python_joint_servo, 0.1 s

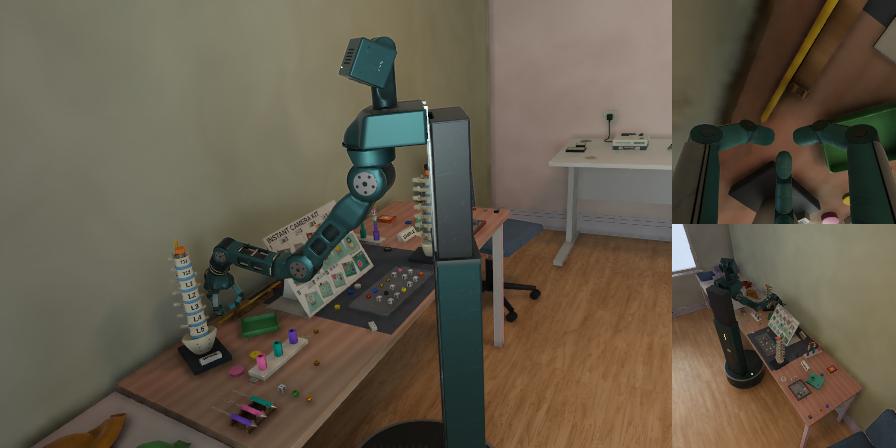R joints 15 36 68 -10 -65 -164, 619 -159 50, 0 0 -100, -87 49 0, 24, tips 0 -20 137, 18 10 136, -17 10 136. Torso joints 610. Base. Camera -18 1266 841, 15 -93 -33, -99 -12 -12
arm.servo_j([0.254, 0.633, 1.186, -0.179, -1.140, -2.868])
arm.gripper.move(0.024)
arm.move_thumb(0.000, -0.020, 0.137)
arm.move_index(0.018, 0.010, 0.136)
arm.move_middle(-0.017, 0.010, 0.136)
torso.move(0.610)
base.move(0.000, 0.000, 0.000)

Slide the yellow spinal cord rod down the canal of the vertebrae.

arm.servo_j([0.256, 0.647, 1.145, -0.181, -1.111, -2.864])
arm.move_thumb(0.000, -0.021, 0.137)
arm.move_index(0.018, 0.011, 0.137)
arm.move_middle(-0.018, 0.010, 0.136)
